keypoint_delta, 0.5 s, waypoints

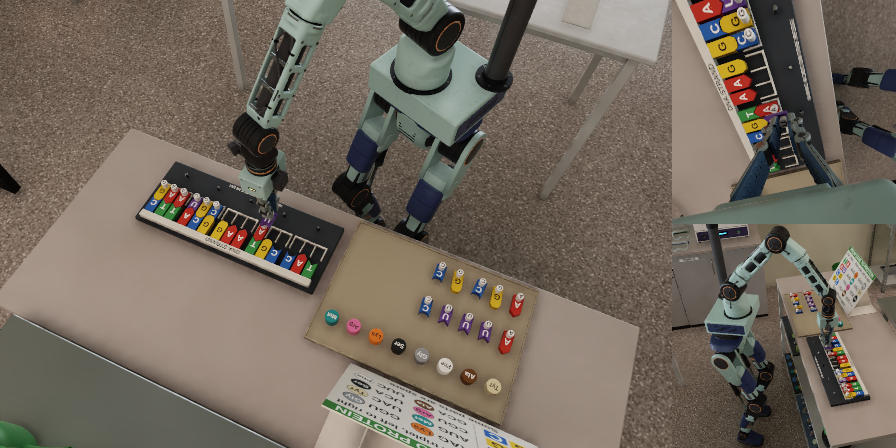R -135 1083 643, 1 100 1, 42 -1 91, 13. Base. Camera 1188, 2 87 49, 100 -2 0

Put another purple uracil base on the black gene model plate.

R422514520501501505495501494 B500500500
